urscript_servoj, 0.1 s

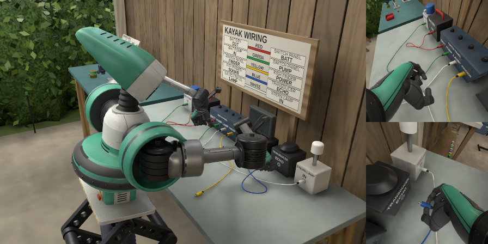R joints 94 16 -99 77 -119 94 -18, 604 -71 47, 37 19 -91, 0 -98 -20, 2, tips 18 35 106, 19 58 108, 6 45 62, -10 43 55, -22 42 50. L joints 123 52 -123 112 -110 86 -21, 532 266 114, 37 -19 -91, -1 -98 20, 13, tips 17 -27 106, 18 -67 108, 6 -43 74, -10 -40 66, -21 -39 60. Torso joints 232. Base. Camera -255 -940 805, 43 80 -42, 88 -48 -1
servoj([1.6403, 0.2749, -1.7360, 1.3356, -2.0810, 1.6446, -0.3100]) # right
rq_move(250) # right
set_thumb([0.018, 0.035, 0.106]) # right
set_index([0.019, 0.058, 0.108]) # right
set_middle([0.006, 0.045, 0.062]) # right
set_ring([-0.010, 0.043, 0.055]) # right
set_little([-0.022, 0.042, 0.050]) # right
servoj([2.1521, 0.9077, -2.1525, 1.9551, -1.9235, 1.4928, -0.3746]) # left
rq_move(220) # left
set_thumb([0.017, -0.027, 0.106]) # left
set_index([0.018, -0.067, 0.108]) # left
set_middle([0.006, -0.043, 0.074]) # left
set_ring([-0.010, -0.040, 0.066]) # left
set_little([-0.021, -0.039, 0.060]) # left
set_torso([0.232])
set_base([0.000, 0.000, 0.0000])

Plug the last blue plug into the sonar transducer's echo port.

servoj([1.6379, 0.2691, -1.7372, 1.3208, -2.0826, 1.6382, -0.3172]) # right
rq_move(255) # right
set_thumb([0.019, 0.044, 0.101]) # right
set_index([0.020, 0.048, 0.102]) # right
set_ring([-0.010, 0.043, 0.056]) # right
set_middle([0.006, -0.043, 0.073]) # left
set_ring([-0.010, -0.040, 0.065]) # left
set_base([0.000, 0.000, -0.0001])
